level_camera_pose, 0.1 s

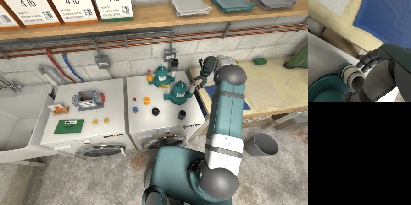R 316 737 625, -60 80 3, 80 60 -5, 62, tips 15 9 125, 21 85 126, 4 85 126. Base. Head 15 58. Camera 879, 0 85 53, 100 0 0
R579684406440580503580560495062t500500500i500500500m500500500 B500500500 E500500

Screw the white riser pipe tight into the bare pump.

R578684407446580473571560536061m500501500 E499500
